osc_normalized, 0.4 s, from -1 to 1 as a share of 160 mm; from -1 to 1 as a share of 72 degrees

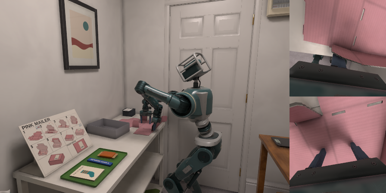R 544 -84 15, 0 0 -100, -97 -23 0, 80. L 360 67 27, 22 -5 -97, 20 -97 10, 0. Base. Camera -405 1407 574, 53 -83 -17, -84 -54 -1

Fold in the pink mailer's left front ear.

[0.000, 0.000, 0.000, 0.000, 0.000, 0.000, -0.46, 0.340, -0.159, 0.018, -0.069, 0.042, -0.014, 1.00, 0.000, 0.000, 0.000]
